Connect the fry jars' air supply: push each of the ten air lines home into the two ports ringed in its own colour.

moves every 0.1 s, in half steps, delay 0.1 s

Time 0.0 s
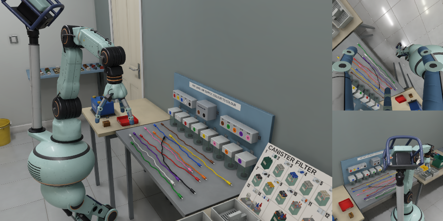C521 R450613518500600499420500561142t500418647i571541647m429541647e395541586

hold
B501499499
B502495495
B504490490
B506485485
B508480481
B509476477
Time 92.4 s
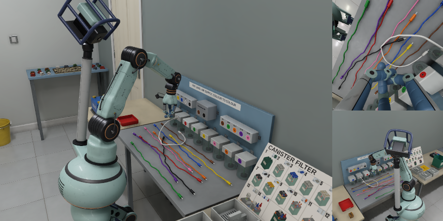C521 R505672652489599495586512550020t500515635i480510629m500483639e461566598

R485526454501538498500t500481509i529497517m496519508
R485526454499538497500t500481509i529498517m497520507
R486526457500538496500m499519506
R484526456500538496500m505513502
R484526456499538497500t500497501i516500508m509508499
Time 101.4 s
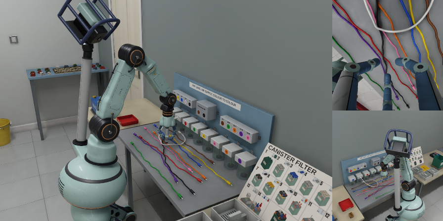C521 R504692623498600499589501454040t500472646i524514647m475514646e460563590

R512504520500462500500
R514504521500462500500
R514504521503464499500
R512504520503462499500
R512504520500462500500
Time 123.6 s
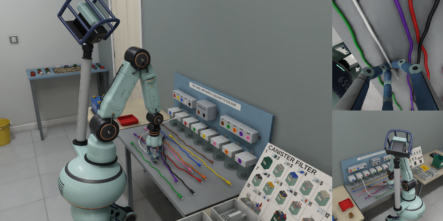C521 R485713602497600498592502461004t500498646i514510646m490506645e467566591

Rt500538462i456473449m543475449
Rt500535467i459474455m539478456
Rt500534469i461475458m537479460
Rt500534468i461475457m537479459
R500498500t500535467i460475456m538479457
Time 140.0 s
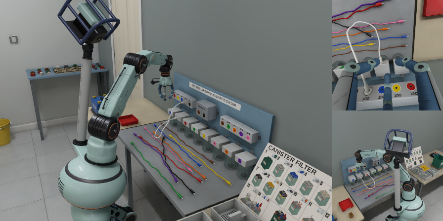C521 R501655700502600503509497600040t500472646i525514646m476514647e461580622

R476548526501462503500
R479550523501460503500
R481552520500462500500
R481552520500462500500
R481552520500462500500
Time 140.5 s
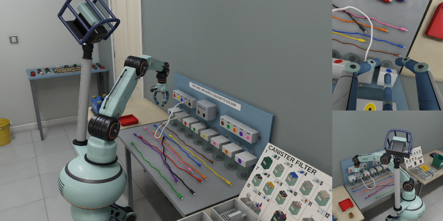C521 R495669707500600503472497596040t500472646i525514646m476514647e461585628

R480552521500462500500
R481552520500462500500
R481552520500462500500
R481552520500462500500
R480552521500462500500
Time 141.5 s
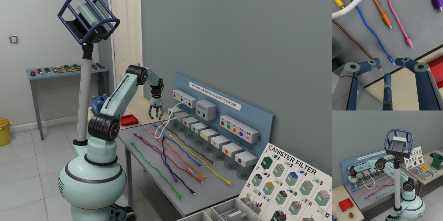C521 R485700717499600501417499555040t500472646i525514646m476514647e460602641

R496546503
R500524500
hold
hold
R500500500
hold
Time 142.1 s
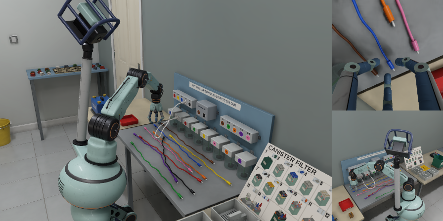C521 R485706717499600501415499553040t500472646i525514646m476514647e460605643

hold
R500502500t500505500i496498500m505497500
R503506499
R504510500498502499500t500505500i496498500
R504512500t500502499i497498499m504498498
R502512501t500510496i487493494m513492493
R502510501t500502500i498499500m503498499
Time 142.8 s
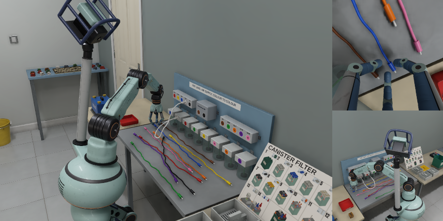C521 R486709717499600500416500554023t500480645i517510645m484509645e461607643

R502510501t500506498i492495497m508495497
R500512500t500495502i505503503m493504503
R500512500t500496502
R500510500m493504503
R500510500501502498500
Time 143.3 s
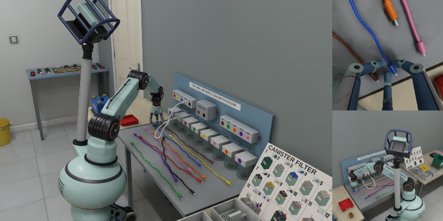C521 R486712717499600500416500554026t500478647i518511646m482510646e461608644

R500512500
R500512500500500500500
R500512500
R500500500
hold
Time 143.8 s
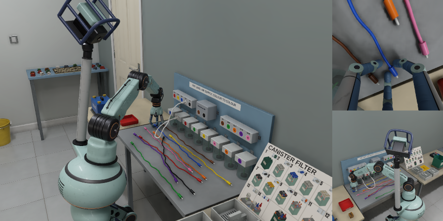C521 R486713717500600500416500555027t500479646i519511646m481511646e461609644

hold
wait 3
Rt500505500i496497500m504498500
hold
R500502500t500505500i496497500m504497500
R501502498t500505500i496498500m504497500
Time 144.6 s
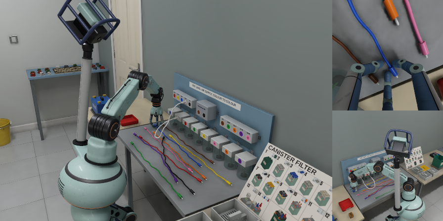C521 R486713717500600500416500555020t500483647i516509647m484509647e461609644

Rt500505500i496498500m504497500
Rt500505500i495498500m505498500
Rt500505500i499500500m505498500
Rt500505500m506498500
Rt500505500m506497499
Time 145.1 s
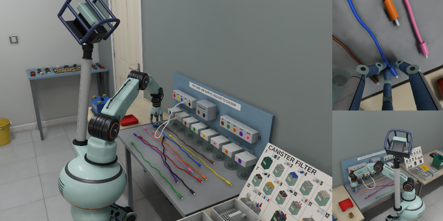C521 R486713717500600500416500555010t500490647i514507647m488506648e461609644

R498504499t500506500m507497499
Rt500506500m507497499
Rt500506499m507497499
Rt500506499m507497499
Rm508496498
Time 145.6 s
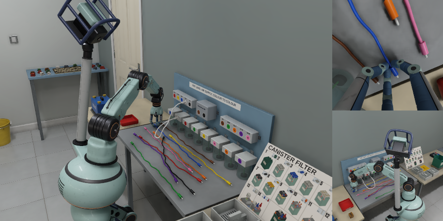C521 R486713717500600501416500555005t500495648i515508648m491504649e461608644

Rt500511494i488493494m514493492
R499508497497500501500t500528480i468481475m534481470
Rt500540464i456474453m545474445
Rt500542459i455473445m547473436
Ri457474447m546473437
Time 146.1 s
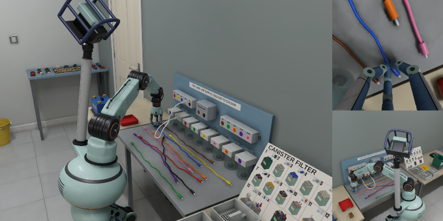C521 R486713717500600500416500555000t500498647i509506645m494504648e461609644

R500502500i458475448
R500492500m546473438
R500476500
R499460502t500537466i461476457m544474447
R497454501t500533473i465479466m540476457
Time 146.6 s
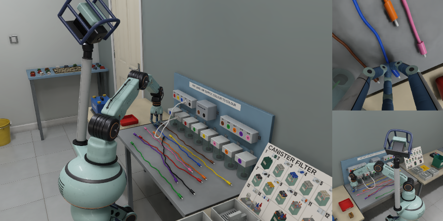C521 R486709717500600500416500555000t500498647i509506645m494504648e461606643

R499462502t500529478i470481473m535479466
R499474502t500523484i476485481m530482475
R500486500t500523485i477485482m529483476
hold
hold
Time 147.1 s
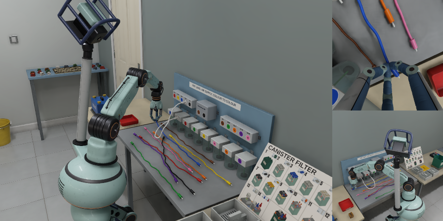C521 R486702717500600500416500555000t500498647i509506646m493504648e460603642

hold
hold
R499484497500504500500
R498472495500510500500
R497474492500522500500
R499484493500534500500
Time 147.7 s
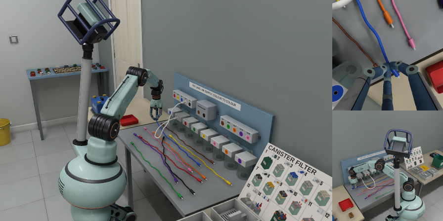C521 R486698716500600500419500559000t500498647i509506646m493503648e460600640

R501488494500538500500
R501488494500538500500
R501488494500538500500
R502490492498538499500
R502490492497538501500
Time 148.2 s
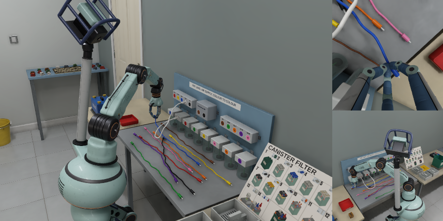C521 R486694714500600500446500584000t500498647i509506646m493503648e459597638

R502490492499538502500
R502490492500538500500
R502490492500538500500
R502490492500538500500
R502490492500538500500
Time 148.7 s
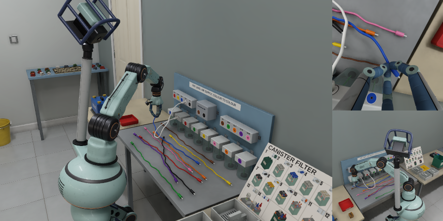C521 R486692712499600500479500598000t500498647i509506646m493503648e460595636

R503490490500538500500
R504490491498538499500
R504490493498536499500
R504492493500538500500
R506492492500538500500
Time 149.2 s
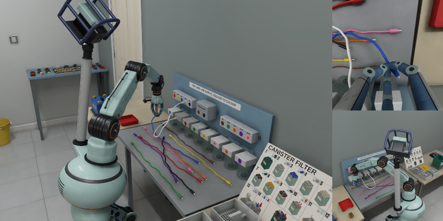C521 R487689710500600500515500599000t500498647i509506646m493503648e460592634

R509492496500538500500
R510492498500538500500
R512494499500538500500
R516498504500536500500
R521502508500530500500
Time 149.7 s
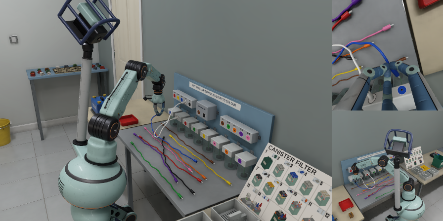C521 R490687709500600500550500587000t500498647i510506646m493503648e461592634

R529504514500518500500
R532504516
R521504511
R509502504
hold
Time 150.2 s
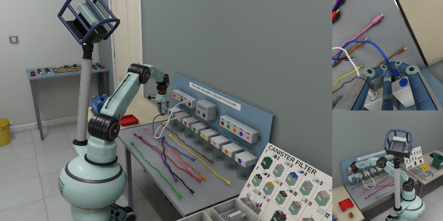C521 R497688712500600500559500581000t500498647i510506646m493503648e463597636

hold
hold
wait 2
R502500501
R504498504
R508496506499500502500
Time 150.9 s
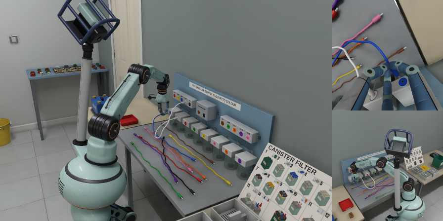C521 R497688713500600500559500581000t500498647i510506646m493503648e464598637

R508496506
R508496506499500502500
R508496506499500502500
R507498504
R507502504
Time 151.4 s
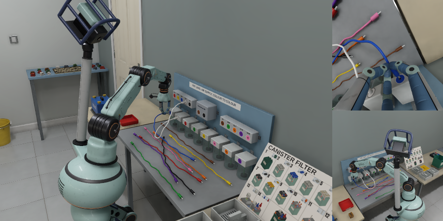C521 R499687714499600499559501581000t500498647i510506646m493503648e465601638

R509504504
R510506503
R508506502
R505502503
R504500502
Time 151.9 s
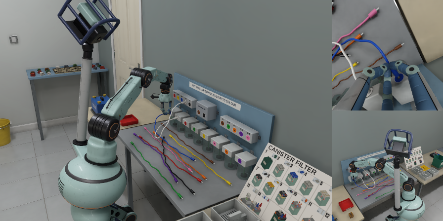C521 R501688715499600499559501581000t500498647i510506646m493503648e466604639

R505498503
R507498504t500525483i474484479m532482473
R510500507t500529478i469482473m536480466
R512500508t500533474i466480467m540478459
R514500507t500536469i462478461m543477452
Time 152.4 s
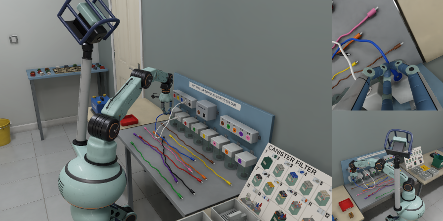C521 R502688716498600499559502581000t500498647i509506646m493503648e466606640

R516500508t500539464i460476454m545475444
R502500501500500500500t500541459i458475447m547475437
hold
Rt500541460i458475448
hold
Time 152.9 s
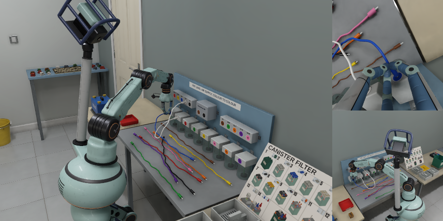C521 R502688716498600499559502581000t500498647i509506645m493503648e467606640

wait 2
R504500500
R507500499501500498500
R509500500504500497500
R512500504
R515500505
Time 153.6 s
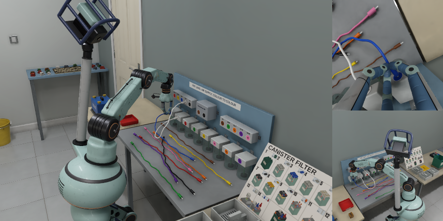C521 R502688715499600500559501581000t500498647i509506646m493503648e467605640

R518500509
R520500510
R524500510501502498500
R526500511m547476438
R529500510
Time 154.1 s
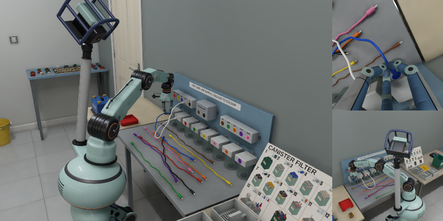C521 R503688716498600499558502581000t500495648i509503646m493500647e467609641

R530502511
R504502502500500500500t500545459
R499500497501500498500
hold
R502498501501502498500
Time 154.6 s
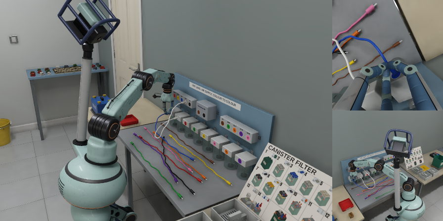C521 R504688716498600499558502581000t500494648i509502646m494500647e468608641

Rm546477439
hold
hold
R497498496501500498500t500544460i459479449m546478440
R492498494t500532474i467484466m537483460
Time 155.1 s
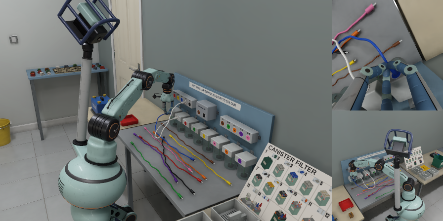C521 R504688716499600500559501581000t500495647i509503646m494500647e467607640

R485498490t500503492i491497491m510498488
R479498487t500479499i512509501m485511499
R475492487t500473502i517509502m482512500
R475484487t500476503i518507502m482511502
R478472487t500492501i509504501m491505501
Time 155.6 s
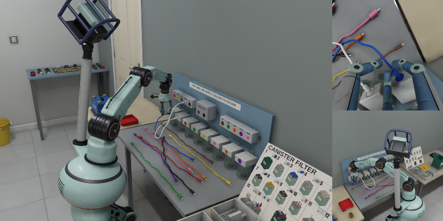C521 R499686714499600500559500581036t500472647i522513646m478513646e465600637

R479456483500502500500i502501500
R485436468500512500500t500502500
R491420451500522500500
R507418437500526500500
R522420428497530501500
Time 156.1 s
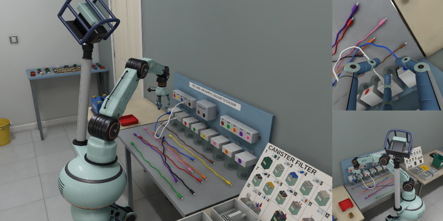C521 R497669703500600501569499572040t500472647i525514646m476514646e461584626

R531424426497532501500
R531430424500530500500
R536440415500532500500
R538456407497532501500
R539480403497530501500
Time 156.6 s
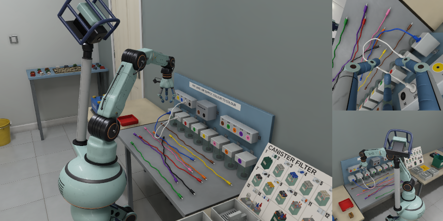C521 R506651680500600501588500548040t500472647i525514646m476514646e460570608

R541498400498530499500
R541514400498530499500
R540526402498532499500
R539540408498532499500
R537552413498530499500
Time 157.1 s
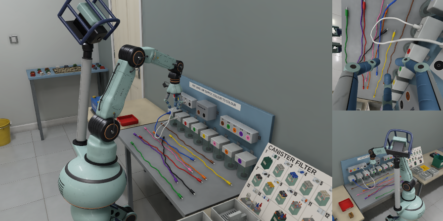C521 R518656653500600501598500520040t500472647i525514646m476514646e460564595

R535558417498530499500
R534560419498530499500
R535566417498532499500
R534568419498530499500
R533570420498530499500
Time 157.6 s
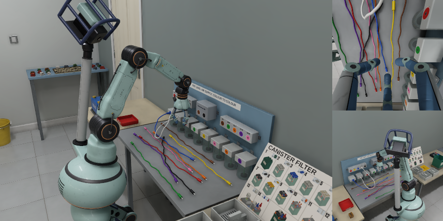C521 R528674630500600500600500491040t500472646i525514646m476514646e465565591

R531570424498530499500
R531572424498532499500
R531574426498530499500
R525580437499528497500
R519582454499522497500
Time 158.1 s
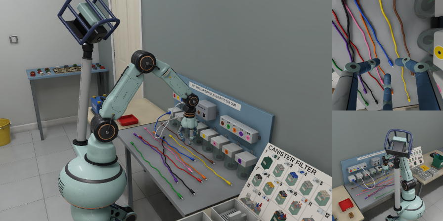C521 R536694610500600500593500463040t500472646i525514646m476514646e477572589

R511568474498512499500
R504550491
R500526500
hold
hold
